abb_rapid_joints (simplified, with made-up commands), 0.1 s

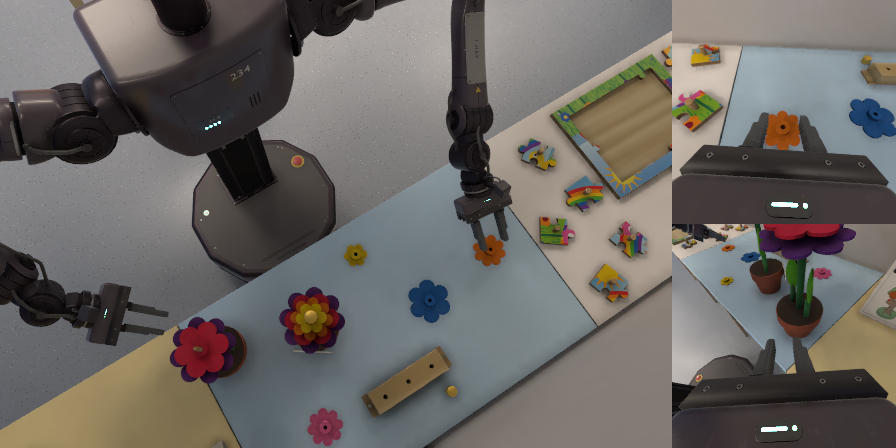R joints 20 118 -77 127 14 28 -119, 343 -329 121, 53 62 -58, 76 -65 0, 24. L joints 26 81 -64 106 3 -18 -99, 555 372 52, 82 -9 -56, -11 -99 0, 44. Torso joints 720. Base. Camera 594 -74 1127, -23 15 -96, 53 85 0
T_ROB_R: MoveAbsJ [19.7,118.1,-76.8,126.8,14.5,28.0,-119.4], v10, fine, tool0;
T_ROB_R: g_MoveTo 24.5;
T_ROB_L: MoveAbsJ [26.3,80.8,-63.6,105.8,2.9,-18.5,-98.7], v10, fine, tool0;
T_ROB_L: g_MoveTo 43.6;
Set_torso [719.9];
Set_base [0.0,0.0,0.0];

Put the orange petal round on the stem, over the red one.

T_ROB_L: MoveAbsJ [26.2,80.6,-63.6,105.8,3.0,-18.7,-98.8], v20, fine, tool0;
Set_base [-0.1,0.1,0.0];
